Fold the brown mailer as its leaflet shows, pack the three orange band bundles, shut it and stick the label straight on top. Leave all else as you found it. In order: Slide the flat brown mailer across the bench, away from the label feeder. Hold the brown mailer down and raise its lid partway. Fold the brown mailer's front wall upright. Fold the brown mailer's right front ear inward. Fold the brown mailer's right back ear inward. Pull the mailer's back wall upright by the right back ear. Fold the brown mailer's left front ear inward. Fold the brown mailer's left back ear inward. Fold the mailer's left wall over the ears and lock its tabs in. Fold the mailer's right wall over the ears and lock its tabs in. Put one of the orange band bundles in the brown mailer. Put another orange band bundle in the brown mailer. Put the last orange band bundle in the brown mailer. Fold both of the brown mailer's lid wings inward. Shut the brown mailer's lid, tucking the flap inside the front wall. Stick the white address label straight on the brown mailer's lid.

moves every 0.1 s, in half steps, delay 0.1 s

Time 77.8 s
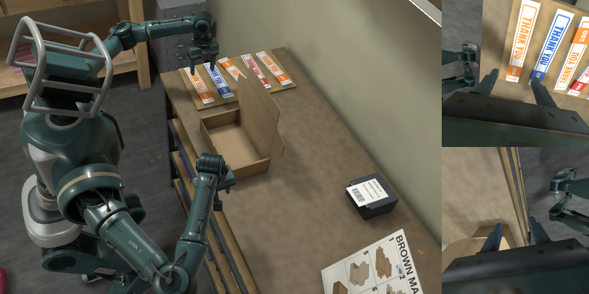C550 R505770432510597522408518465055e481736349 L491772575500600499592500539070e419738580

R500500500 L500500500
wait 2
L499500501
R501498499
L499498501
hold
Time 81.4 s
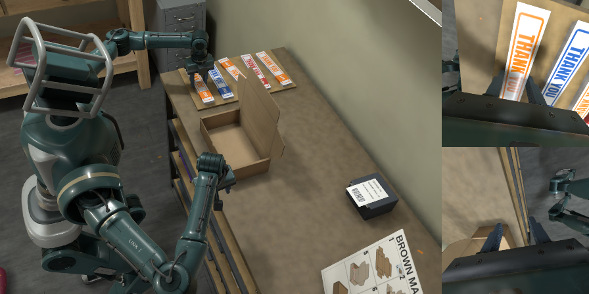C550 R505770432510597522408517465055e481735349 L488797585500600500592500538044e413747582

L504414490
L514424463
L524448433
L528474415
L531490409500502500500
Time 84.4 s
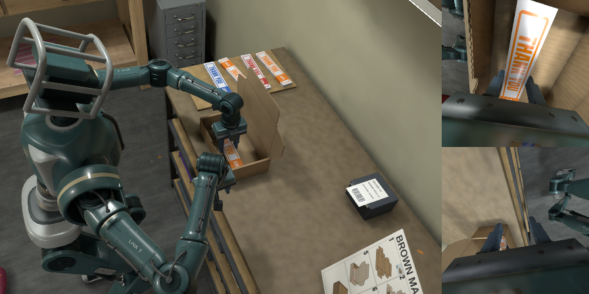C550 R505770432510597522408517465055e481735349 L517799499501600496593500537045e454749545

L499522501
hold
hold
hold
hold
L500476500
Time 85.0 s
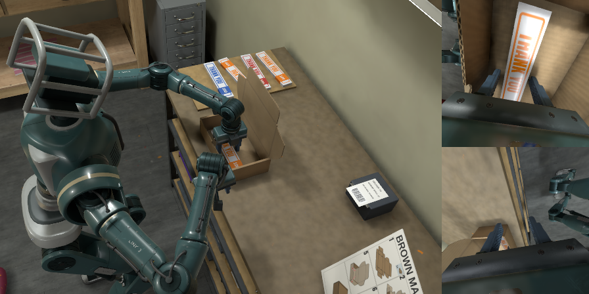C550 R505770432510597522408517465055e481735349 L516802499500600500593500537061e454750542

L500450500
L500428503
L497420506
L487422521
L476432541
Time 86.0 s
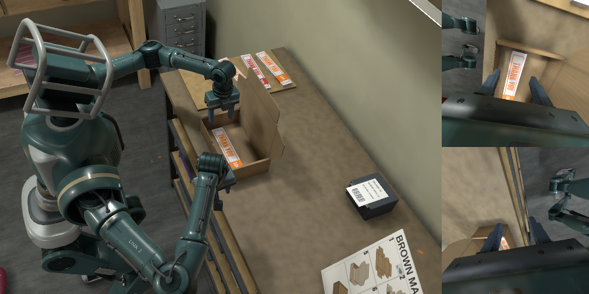C550 R505770432510597522408517465055e481736349 L507777520500600500592500538061e445738559

L444492588500476500500e431496564
L435492582500474500500
L427492574500474503500
L420496567500474503500
L415498563500474500500
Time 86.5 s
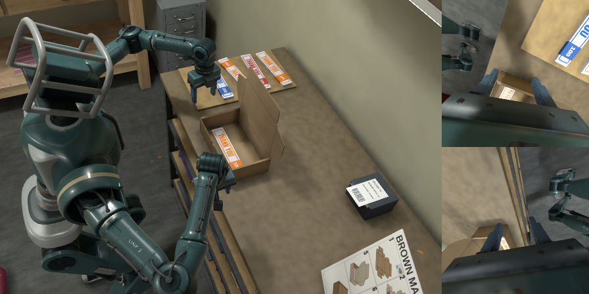C550 R505770432510597522408517465055e481735349 L491774543500600500582500557070e426737577

L411498558500474500500
L413498557501474501500
L413498557500474503500
L413498557499474501500
L413498557500474500500
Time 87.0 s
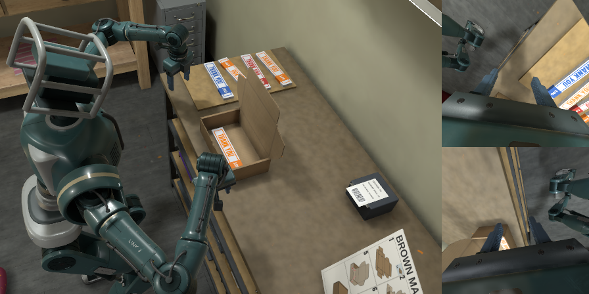C550 R505770432510597522408517465055e481735349 L467774560500600500565500576070e399738587

L413498557500474500500
L411498558499474501500
L411498558500474503500
L413498557501474501500
L413498557500474500500
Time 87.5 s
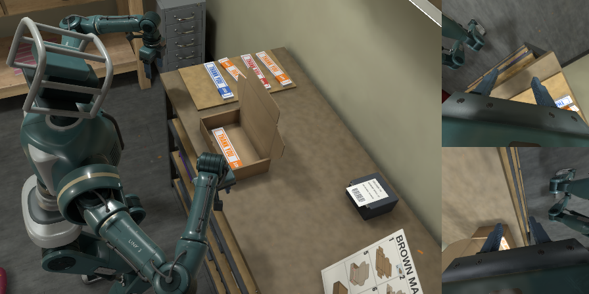C550 R505770432510597522408517465055e481735349 L443773576500600500544500590070e371737587

L410498557500474500500
L410498557500474500500
L413498557500474500500e423498464
L413498557500474503500e439502465
L411498558500474503500e443500464
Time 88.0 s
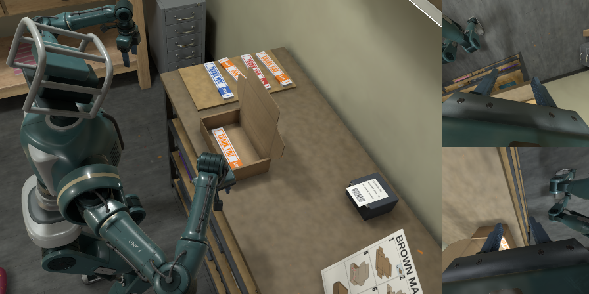C550 R505770432510597522408517465055e481735349 L419773592501600500521500598070e346735578

L411498558500474500500e449498464
L411498558500474500500
L413498557501476501500
L411500556501482501500
L417498553501490501500e474482475
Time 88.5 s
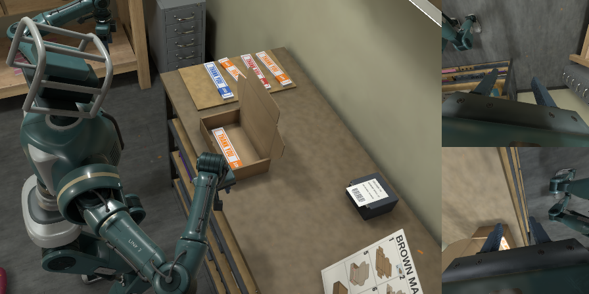C550 R505770432510597522408517465055e481735349 L395772608500600500496500600070e333734568

Re501502499 L448498533e487478485
L483500511500498500500e497488494
Le500502500
hold
hold
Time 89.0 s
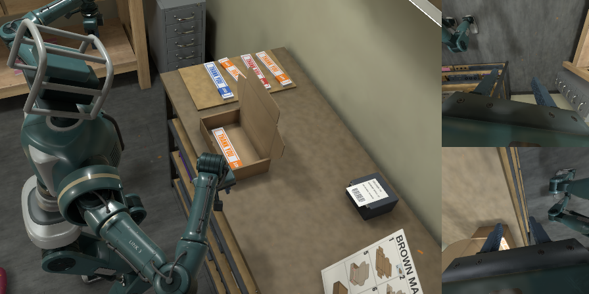C550 R505770432510597522408517465055e481736349 L383772616500600499491501600070e329731565

hold
B500502496
B499505488
B498508478
L500500500 B497512470
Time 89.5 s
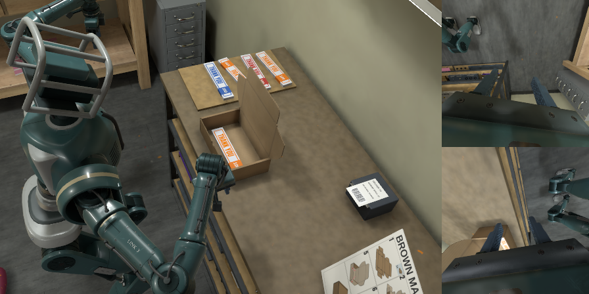C550 R504770431510597522408517466055e479735349 L385772616500600500493500600070e330731567

B496516462
B496519454
B496521447
B495523441
B495526435
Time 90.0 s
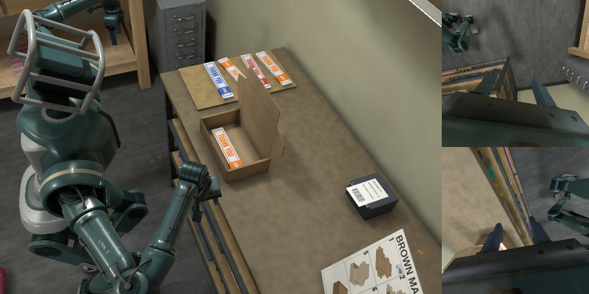C550 R495770422514597520403517481055e457735344 L406772624500600500508500600070e344731583

B494528430
B494530426
B494531423
B495532421
B495532419
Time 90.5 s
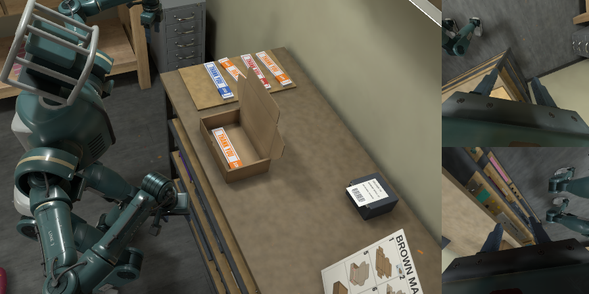C550 R475770410519597515402518508055e418735345 L444772628500600500535500594070e373731605

B494533419
B494532420
B494531422
B494530424
B494529428
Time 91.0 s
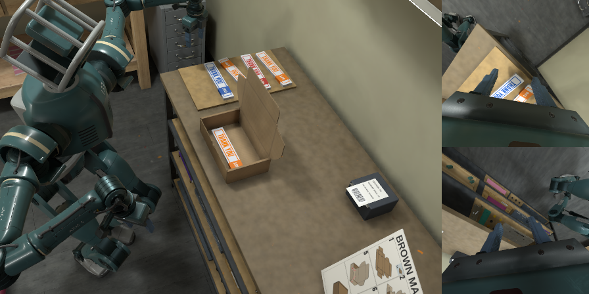C550 R450770403522597509409518537055e376735359 L487772621500600500562500579070e413731620

B495528432
B495525437
B496522443
B496520451
B496517458
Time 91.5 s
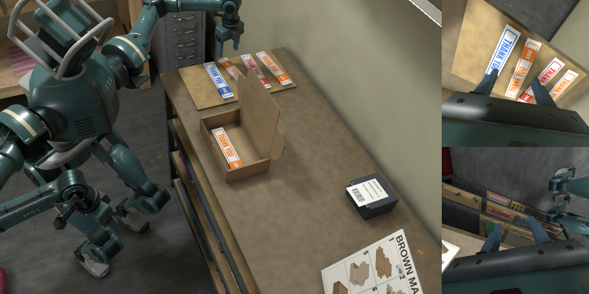C550 R429770404524597503421518559055e346735380 L519772605500600500579500561070e447731623

B497514466
B498510474
B498507482
B499503491
hold
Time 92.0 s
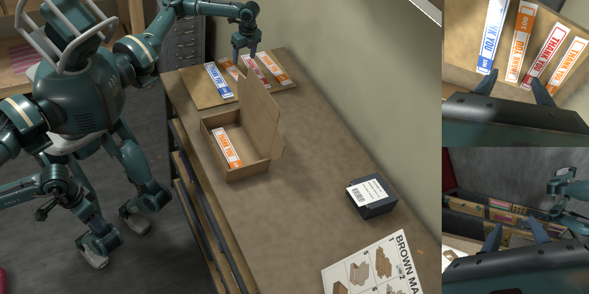C550 R419770406524597500429517568055e334735392 L533772594500600500586500551070e464731621

hold
hold
hold
L494500506500498500500
L490500510500496500500
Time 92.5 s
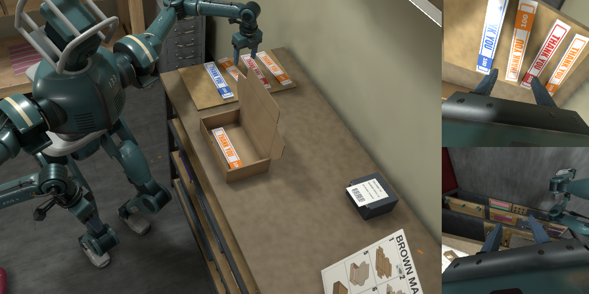C550 R418770406524597500429517568055e333735392 L533772594500600500586500550070e464731621

L493500510500496500500
hold
L500500500
hold
hold
hold
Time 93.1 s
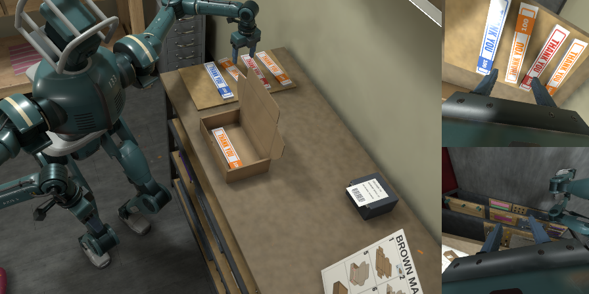C550 R418770406524597500429517568055e333735392 L531772596500600500585500552070e462731622

L490526518500500500497
L479554535
L478566537
L482570527500502500500
L490574516
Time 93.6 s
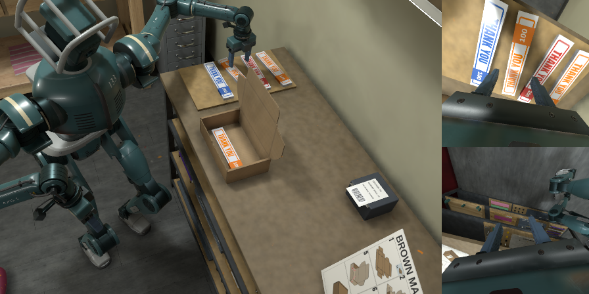C550 R418770406524597500429517568055e333735392 L528784602500600500585501552067e456731624

L496574507e499514501
L499560501
L500542500
L499522501
hold
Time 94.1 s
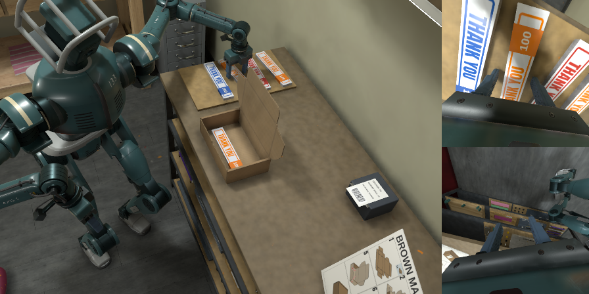C550 R418770406524597500429517568055e333735392 L527800603500600499586501552067e455734624

hold
L500498500501500499472
hold
hold
hold
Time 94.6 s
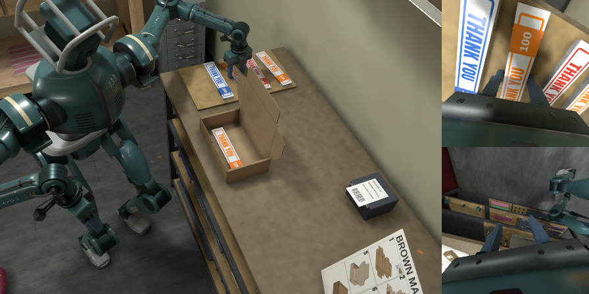C550 R418770406524597500429517568055e333735392 L527800603500600500586500552048e455734624

hold
hold
L500500500500500500494
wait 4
L501476499
L500446497
L494418494
L487404485499500501500e490494501
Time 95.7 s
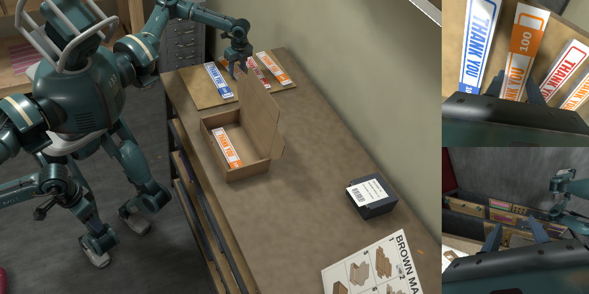C550 R418770406524597500429517568055e333735392 L527794603500600500586500552044e454733624

L469416461499502501500e487496501
L450438437500504500500e480496503
L437456424500508500500e476500504
L433468417499508501500
L436476411499508501500e492484500
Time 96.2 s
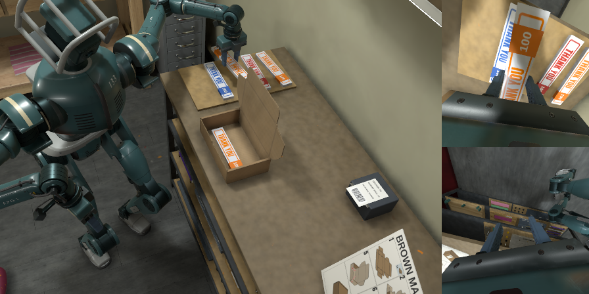C550 R418770406524597500429517568055e333735392 L516774591501600501587499549044e450731625

L441480406499508501500e503470497
L449488401499508501500e525480494
L457494396499510501500e551494491
L471500393499510501500e581500481
L484506388499508501500e607508468
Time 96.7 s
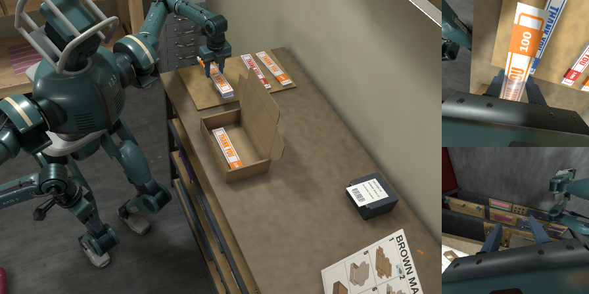C550 R418770406524597500429517568055e333735392 L501770566500600501591499542044e454727624

L499514387499508501500e623516455
L512522388499508501500e628524438
L522526392497508500500e624536420
L531528395499508499500
L533528398499506499500
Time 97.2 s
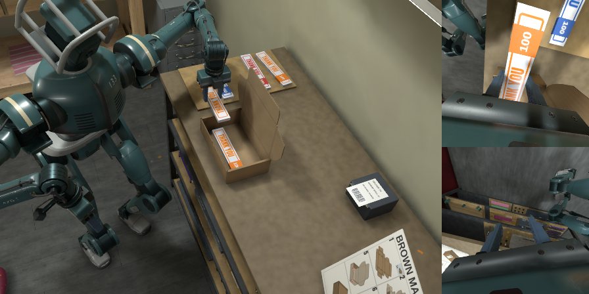C550 R418770406524597500429517568055e333735392 L501774536500600500594500535044e487732609

L531528404
L519518440
L507506482500500500500
hold
hold
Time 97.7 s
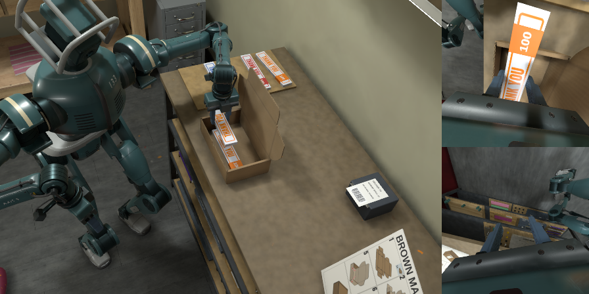C550 R418770406524597500429517568055e333735392 L507779517500600500595500532044e503740591

hold
L521514467490496496500
L541528436480492492500
L543540425480492492500
L536546432487494493500
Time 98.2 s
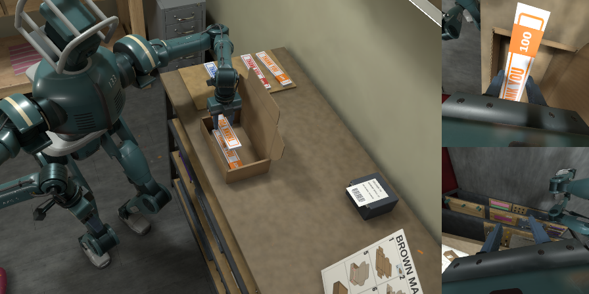C550 R418770406524597500429517568055e333735392 L512782511502600493594500535044e505742588

L522556457503498500500e520522457
L507562484516500507500e517518460
L500550500518500507500
L499536501513500504517
L499522501
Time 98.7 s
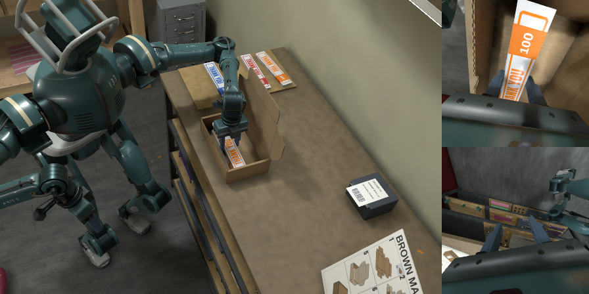C550 R418770406524597500429517568055e333736392 L517796501501600496593500537045e510748578

hold
hold
hold
hold
L501506501500500500505
L501510501
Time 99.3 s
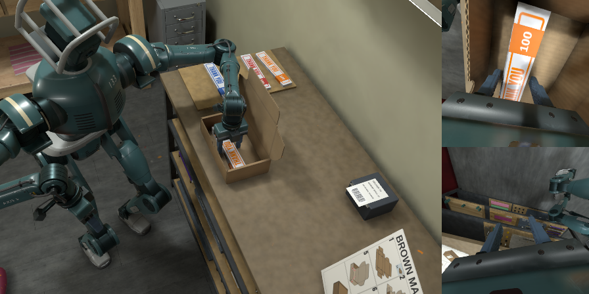C550 R418770406524597500429517568055e333735392 L516799501500600500593500537061e510749576

L499512501
L500512500
L500508500
hold
hold
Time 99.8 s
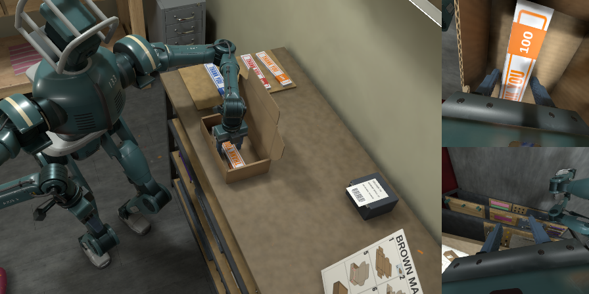C550 R418770406524597500429517568055e333735392 L517802501500600500593500538066e510750577

L500500500500500500460
L500500500500500500460
L500500500500500500460
L500500500500500500460
L500500500500500500460
L500500500500500500490
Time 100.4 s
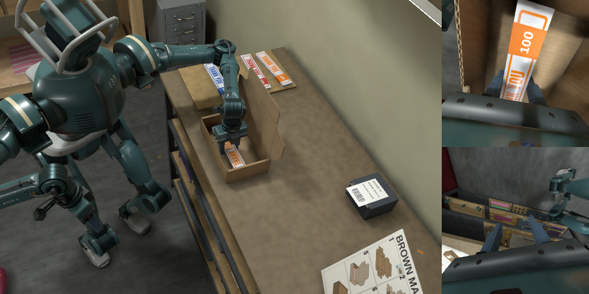C550 R418770406524597500429517568055e333735392 L516802501500600500593500537045e510750577

L500500500500500500490
L499500501500500500490
L497500506
hold
L500500503500500500517
L500500500
